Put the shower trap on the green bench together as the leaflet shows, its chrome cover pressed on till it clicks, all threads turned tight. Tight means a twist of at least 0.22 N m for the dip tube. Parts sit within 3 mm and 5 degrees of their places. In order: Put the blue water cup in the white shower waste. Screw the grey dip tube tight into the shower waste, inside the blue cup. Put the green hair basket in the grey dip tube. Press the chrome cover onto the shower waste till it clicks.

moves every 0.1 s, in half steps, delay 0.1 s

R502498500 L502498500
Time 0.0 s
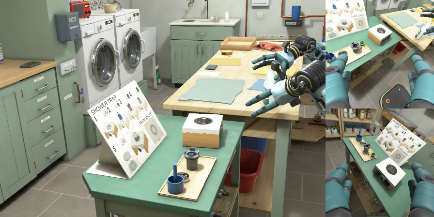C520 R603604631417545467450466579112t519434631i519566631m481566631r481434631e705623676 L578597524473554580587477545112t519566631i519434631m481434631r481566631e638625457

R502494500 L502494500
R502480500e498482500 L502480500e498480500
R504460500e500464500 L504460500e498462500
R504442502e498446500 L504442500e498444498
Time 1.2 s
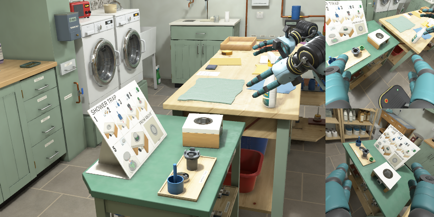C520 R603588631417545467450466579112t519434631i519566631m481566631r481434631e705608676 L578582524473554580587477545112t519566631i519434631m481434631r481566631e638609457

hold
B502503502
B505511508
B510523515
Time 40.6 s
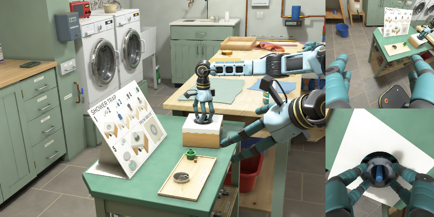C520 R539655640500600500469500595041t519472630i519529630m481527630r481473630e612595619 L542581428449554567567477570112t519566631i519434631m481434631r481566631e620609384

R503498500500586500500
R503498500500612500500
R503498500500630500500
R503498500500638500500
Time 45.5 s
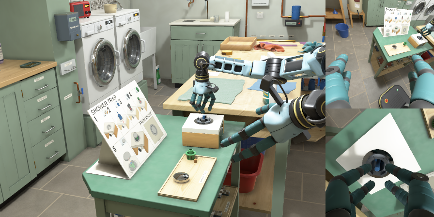C520 R538644637503600509426508434029t518475630i519520629m481520629r481480629e611599616 L542581428449554567567477570112t519566631i519434631m481434631r481566631e620609384

R483504456533398478500
R485508454533398478500
R486508455533398478500r500499500
R486508455533398478500
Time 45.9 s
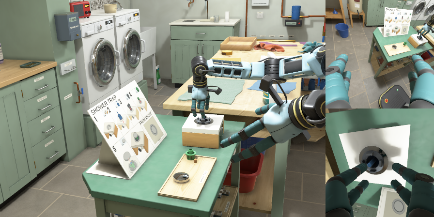C520 R535644631504596529472529408044t518470631i519530631m481530631r481470631e609599615 L542581428449554567567477570112t519566631i519434631m481434631r481566631e620609384

R486508455533398478500
R488508454533398478500
R488508454534396480500
R488510454534396480500
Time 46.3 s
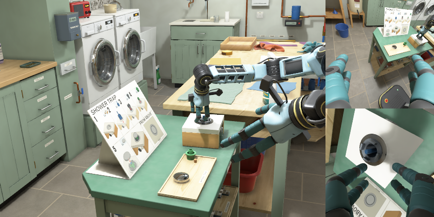C520 R532645624494589546527546415045t518470631i519531631m481530631r481469631e610599616 L542581428449554567567477570112t519566631i519434631m481434631r481566631e620609384

R488510454533396478500
R486510455533398478500
R486510455533398478500
R486508455534398480500
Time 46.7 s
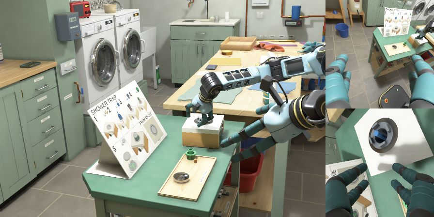C520 R529647617476581553571552452045t518470631i519531631m481530631r481469631e613598618 L542581428449554567567477570112t519566631i519434631m481434631r481566631e620609384

R486508455533396478500
R488508457533396478500
R486510458533396478500
R486512458531398480500
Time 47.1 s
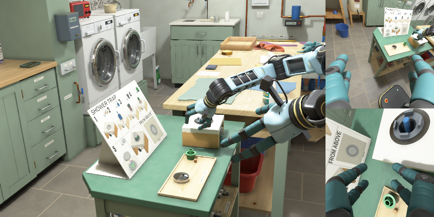C520 R526648610457576548588546507045t518470631i519531631m481530631r481469631e616597620 L542581428449554567567477570112t519566631i519434631m481434631r481566631e620609384

R485514457531400480500
R486520455530402481500
R483524456530406481500
R483528456529406483500
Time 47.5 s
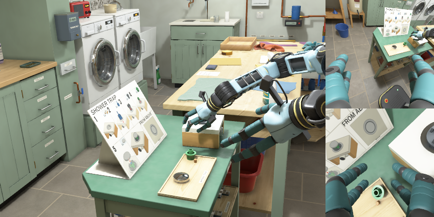C520 R523651603443574534575531559045t518470631i519531631m481530631r481469631e620595622 L542581428449554567567477570112t519566631i519434631m481434631r481566631e620609384

R481530456529408483500
R482530457529408483500
R482530457529412483500
R484526461525420484500
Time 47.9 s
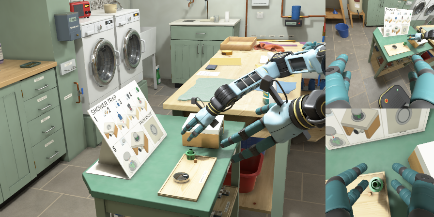C520 R520656596438577516539512591045t518470631i519531631m481530631r481469631e620594622 L542581428449554567567477570112t519566631i519434631m481434631r481566631e620609384

R486520468519434488500
R492512479512456492500
hold
hold
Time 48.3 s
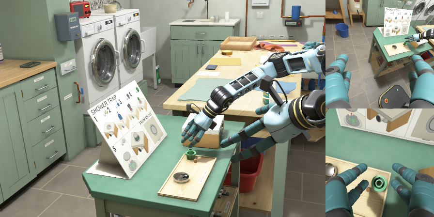C520 R518659591440580504506501600045t518470631i519531631m481530631r481469631e617593621 L542581428449554567567477570112t519566631i519434631m481434631r481566631e620609384

hold
hold
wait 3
R503514500t500505500i500495500m500495500r500505500
R503530500
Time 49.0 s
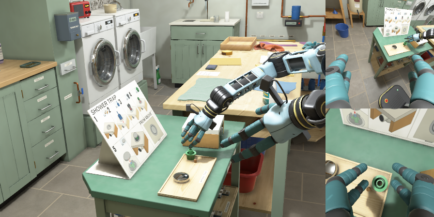C520 R518659590440580502504500600045t518470631i519531631m481530631r481469631e617593621 L542581428449554567567477570112t519566631i519434631m481434631r481566631e620609384

R503542500i500494500m500495500r500505500
R501542501t500504500i500495500m500495500r500505500
R503530500t500506498i500489497m500490497r500511497
Rt500502500i500497500m500498500r500503500
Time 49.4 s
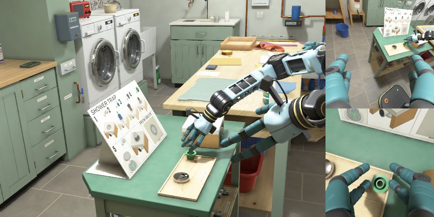C520 R518664590440580502504500600034t518475631i519525631m481525631r481474631e616595620 L542581428449554567567477570112t519566631i519434631m481434631r481566631e620609384

R501506499500500500500t500508498i500486496m500487496r500514496
Rt500499501i500503501m500502501r500497501
Rm500503501
Rm500507502
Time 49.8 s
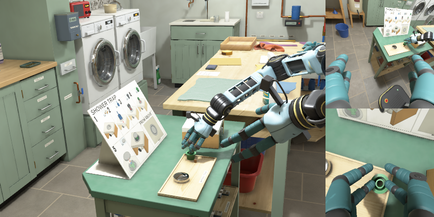C520 R518667590440580502504500600018t518481630i519516629m481516629r481484629e616596620 L542581428449554567567477570112t519566631i519434631m481434631r481566631e620609384

Rm500504501
hold
Rt500504500i500495500m500495500r500504500
R503500500i500495500m500495500
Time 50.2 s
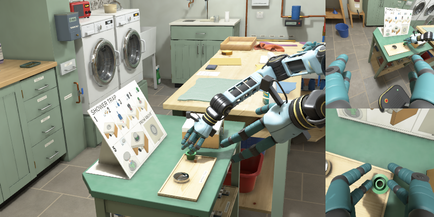C520 R518667590440580503504500600029t518478631i519522631m481522631r481477631e616596620 L542581428449554567567477570112t519566631i519434631m481434631r481566631e620609384

R501502501t500504500i500495500m500495500r500505500
Rt500504500i500495500m500495500r500505500
Rt501500500i500499500m500499500r500501500
Rt500503499i500494498m500494498r500505498
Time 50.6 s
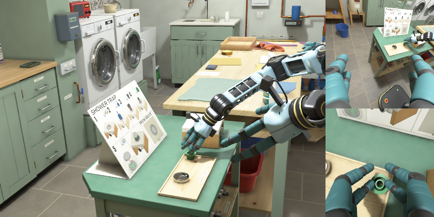C520 R518667590440580502504500600017t518483631i519516631m481516631r481483631e616596620 L542581428449554567567477570112t519566631i519434631m481434631r481566631e620609384

R503498500t500502500i500499500m500498500r500502500
Rt500504499i500494498m500494498r500506498
Rt500506498i500490496m500489496r500511496
Rt500508497i500486494m500484494r500516494
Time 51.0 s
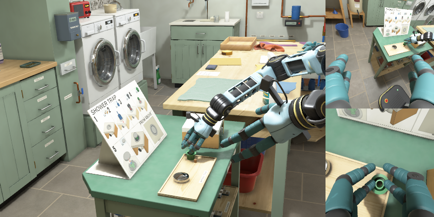C520 R518667590440580503504500600011t519486630i519513630m481515631r481484631e616596620 L542581428449554567567477570112t519566631i519434631m481434631r481566631e620609384

Rm500485494r500515494
hold
R503484503t500495503i500511505m500501501r500500501e499486504
R503462503500502500500
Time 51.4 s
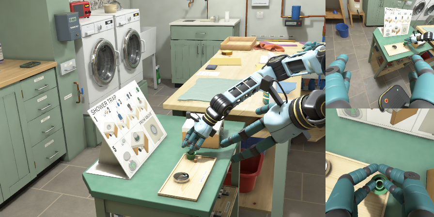C520 R518667590440580503504500600000t519491628i519504626m481514630r481485630e616596620 L542581428449554567567477570112t519566631i519434631m481434631r481566631e620609384

R510434519500510500500
R519414541500524500500
R526402567500536500500t500499500r500502500
R533396580500544500500
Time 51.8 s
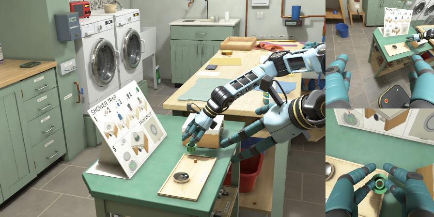C520 R519657594440580507511500599012t519486631i519514631m481516632r481484632e618592622 L542582428449554567567477570112t519566631i519434631m481434631r481566631e620609384

R535396587499548499500r500503500
R535400590499550499500m500498499
R535414590499552499500r500503499
R535428590501552499500
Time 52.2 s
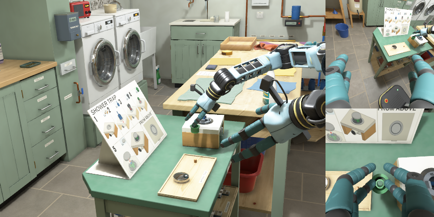C520 R524642607444580520535501594013t519485631i519515631m481516632r481485632e624586625 L542581428449554567567477570112t519566631i519434631m481434631r481566631e620609384

R535450590501552499500m500497499
R535468590501552499500
R536484591501552499500
R535494590501552499500m500496499r500503499
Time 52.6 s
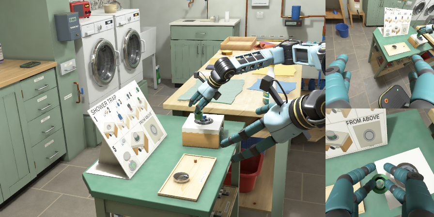C520 R529634621452580535559500581013t519485631i519515631m481516631r481485632e628583627 L542581428449554567567477570112t519566631i519434631m481434631r481566631e620609384

R536498589500550500500r500503498
R533500586500550500500
R530506578500544500500m500496499
R525516565501536499500
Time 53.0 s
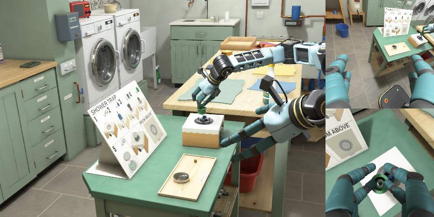C520 R535634635463581546578500562013t519485631i519515631m481515631r481485631e630582627 L542581428449554567567477570112t519566631i519434631m481434631r481566631e620609384

R518518546501524499500
R513514528m500496499
Rr500504499
hold
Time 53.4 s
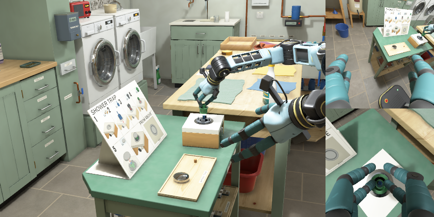C520 R537636643470581551586500551013t519485631i519515631m481515631r481485631e629583627 L542581428449554567567477570112t519566631i519434631m481434631r481566631e620609384

R503500500
Rm500495498
hold
hold
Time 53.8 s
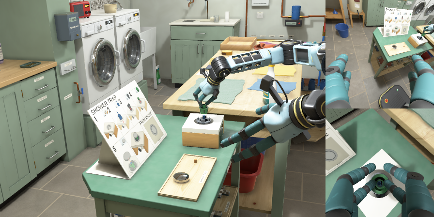C520 R538637643470581551586500551013t519485631i519515631m481515631r481485631e629583627 L542581428449554567567477570112t519566631i519434631m481434631r481566631e620609384

Rr500505499
R501500499
R503510497499502501500
R503520497496502502500
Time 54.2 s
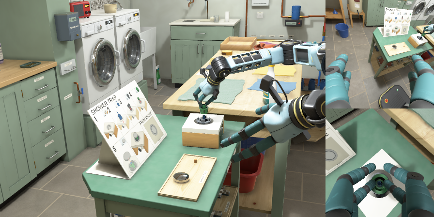C520 R538637643470581551586500551013t519485631i519515631m481515631r481485631e629583627 L542581428449554567567477570112t519566631i519434631m481434631r481566631e620609384

R503532497r500506499
R503538497
R501548499r500506498
R501552499
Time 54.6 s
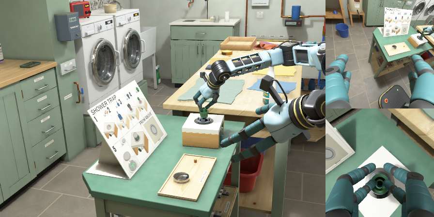C520 R538642642470581550587501550013t519485631i519515631m481515631r481485632e629584627 L542581428449554567567477570112t519566631i519434631m481434631r481566631e620609384

R501552499
R503544500
R503530500
hold
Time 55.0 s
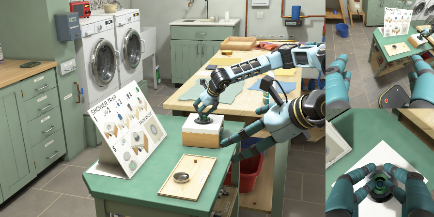C520 R538650642470582550587501550013t519485631i519515631m481515631r481485631e628586626 L542581428449554567567477570112t519566631i519434631m481434631r481566631e620609384

hold
hold
Rm500494499
hold
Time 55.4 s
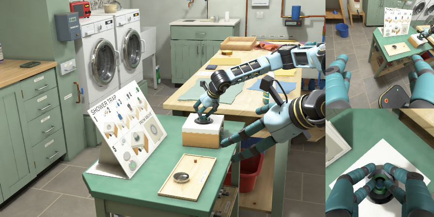C520 R538651642470581550586501550013t519485631i519515631m481515631r481485631e627587626 L542581428449554567567477570112t519566631i519434631m481434631r481566631e620609384

Rt500495500i500505500m500500499r500500498
Rm500501499r500499498
Ri500505500m500502498r500498498
Rt500498500m500502499r500498499
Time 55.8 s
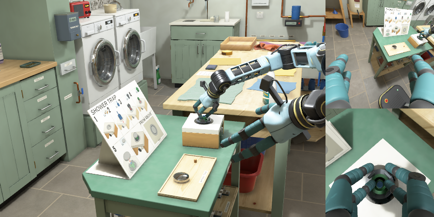C520 R538651642470581550586501550021t519481631i519518631m481516631r481484630e627587626 L542581428449554567567477570112t519566631i519434631m481434631r481566631e620609384

Rm500502499r500497500
Rm500503501r500497501
hold
Rr500498501
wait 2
R503470500t500493500i500507500m500507500r500493501
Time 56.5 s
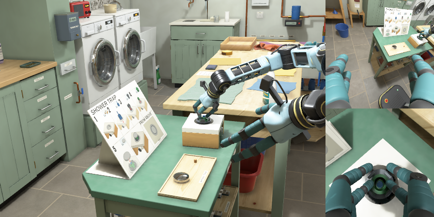C520 R538651642470581550586501550024t519480631i519520631m481520631r481480631e627587626 L542581428449554567567477570112t519566631i519434631m481434631r481566631e620609384

R501444493500496500500t500481500i500519500m500519500r500481500
R492436464501484501500t500475500i500525500m500525500r500475500e506476505
R479450428503468503500
R467484393503454503500
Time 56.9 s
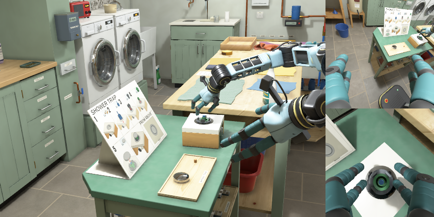C520 R537644640468581549584501554062t519460631i519538632m481538632r481462631e629585627 L542581428449554567567477570112t519566631i519434631m481434631r481566631e620609384

R460514370502444504500
R457534359502438504500
R457544356502436504500
R457546354503434505500
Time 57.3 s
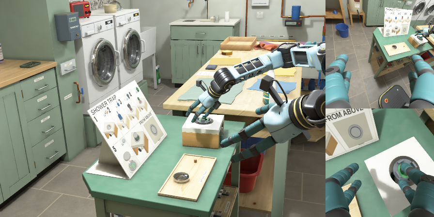C520 R530645621454580539565501576076t519454631i519546631m481545631r481455631e626585626 L542581428449554567567477570112t519566631i519434631m481434631r481566631e620609384

R455546352503434505500
R455546352502434504500
R455546352502436504500
R455546355500436506500e444534466
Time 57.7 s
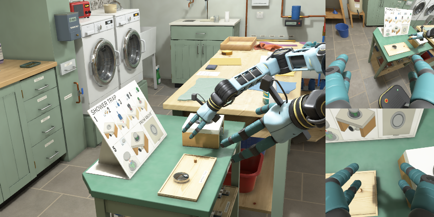C520 R523653598442578522536501593076t519454631i519546631m481546631r481455631e620590623 L542581428449554567567477570112t519566631i519434631m481434631r481566631e620609384

R455544355500438506500e441528464
R455538358500442506500
R457532362502446504500
R457528365502450504500
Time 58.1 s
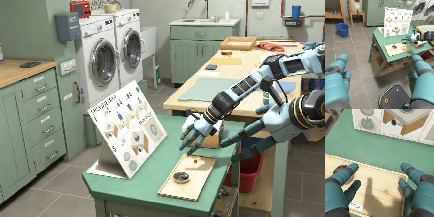C520 R515659575436577503504500600076t519454631i519546631m481546631r481454631e611595618 L542581428449554567567477570112t519566631i519434631m481434631r481566631e620609384

R459524369502452504500
R462520383502458504500
R468516404502466504500
R479508436500478503500
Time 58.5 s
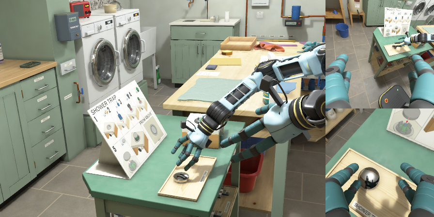C520 R509663555436576488480499598076t519454631i519546631m481546631r481454631e601599610 L542582428449554567567477570112t519566631i519434631m481434631r481566631e620609384

hold
R498500487499494501500
hold
R503500500
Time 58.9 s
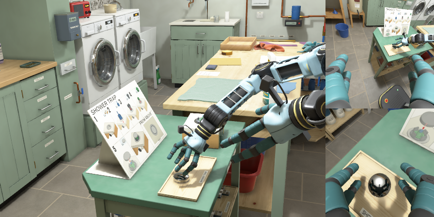C520 R506664548436575483473498596076t519454631i519546631m481546631r481454631e598600605 L542582428449554567567477570112t519566631i519434631m481434631r481566631e620609384

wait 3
R503500503
R502500504
hold
hold
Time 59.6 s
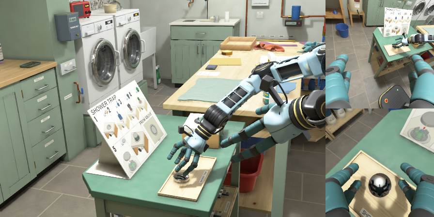C520 R506664548436575482472499596076t519454631i519546631m481546631r481454631e598600606 L542581428449554567567477570112t519566631i519434631m481434631r481566631e620609384

hold
R503516500
R503534500
R504548501497500500500
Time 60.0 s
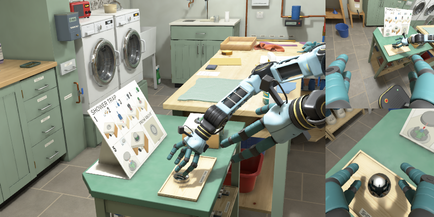C520 R506665549436575483472499596076t519454631i519546631m481546631r481454631e598601606 L542581428449554567567477570112t519566631i519434631m481434631r481566631e620609384

R504548501
R504536501
hold
hold
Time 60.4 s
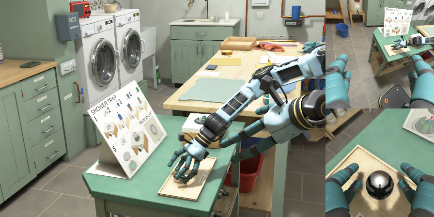C520 R507672549436575482472500596076t519454631i519546631m481546631r481454631e598604604 L542581428449554567567477570112t519566631i519434631m481434631r481566631e620609384

hold
hold
R501500501t500506500i500495500m500494500r500506500
R501502501t500512500i500489500m500488500r500512500
Rt500512500m500488500r500512500
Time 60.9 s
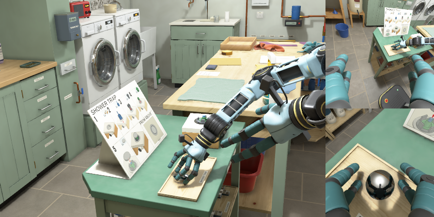C520 R507673548436575482472500596071t519457631i519544631m481543631r481457631e598604603 L542581428449554567567477570112t519566631i519434631m481434631r481566631e620609384

Rt500511500i500489500m500488500r500512500
Rt500505500i500495500m500495500r500505500
Rt500504500i500495500m500501500r500499500
Rt500503499i500495499m500495499r500505499
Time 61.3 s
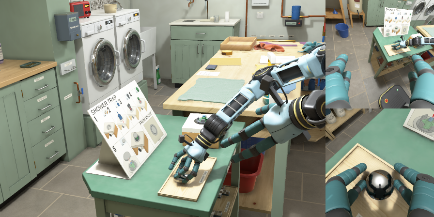C520 R507673548436575482472500596049t519469631i519533632m481535631r481465631e598605603 L542581428449554567567477570112t519566631i519434631m481434631r481566631e620609384

Rt500512497i500482496m500480496r500520496
R503496503t500521493i500468489m500465489r500535489
R505472507500502500500t500521493i500467487m500461486r500539486
R508446515500504500500t500490503i500511503m500495500r500505500
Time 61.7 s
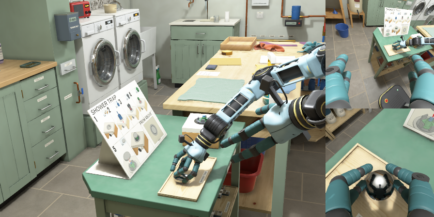C520 R507673549436575482472500596012t519484627i519512626m481534631r481466631e598605603 L542582428449554567567477570112t519566631i519434631m481434631r481566631e620609384

R518426546500510500500i500523507m500494500r500505500e521460543
R529418582500516500500t500483505m500493500r500506500e540452560
R537414608500522500500m500491500r500508500e558446570
R542414624500524500500m500490499r500510499e568442571
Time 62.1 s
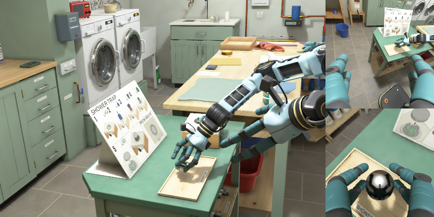C520 R509663556435575485478500597039t519471631i519527631m481535632r481465631e601600609 L542582428449554567567477570112t519566631i519434631m481434631r481566631e620609384

R544414628500526500500m500489499r500511499e573442565
R543416629500526500500m500488499r500512499e578444559
R546420632499526499500m500488498r500513499
R546428635499526499500m500487498
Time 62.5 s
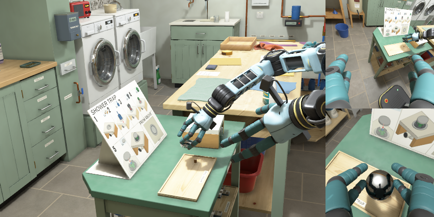C520 R515650576434575494491500600042t519471631i519529631m481534632r481465632e612591620 L542581428449554567567477570112t519566631i519434631m481434631r481566631e620609384

R547442642500528500500m500486498r500514498
R549458646500530500500m500485497r500515497
R551476650500532500500m500484497r500516497
R551488650500532500500m500483497r500517497
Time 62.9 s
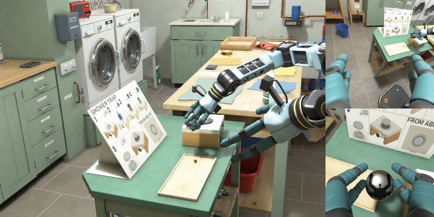C520 R522641597434575504505500600042t519471631i519529631m481534632r481466632e626584626 L542581428449554567568477570112t519566631i519434631m481434631r481566631e620609384

R551494650501532499500r500518496
R551498650501532499500m500482496
R551500647501530499500m500481496r500519496
R547504639500528500500m500480496r500520496
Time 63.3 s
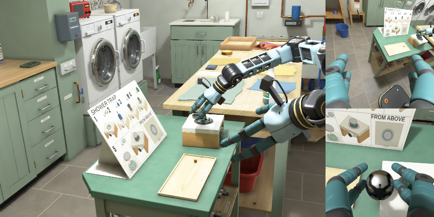C520 R530640621435575515522500598042t519471631i519529631m481534632r481466632e637580628 L542581428449554567567477570112t519566631i519434631m481434631r481566631e620609384

R539512615501524501500m500479495r500521495
R532518587501518501500
R520516553m500478494r500522495
Rm500477494r500523494
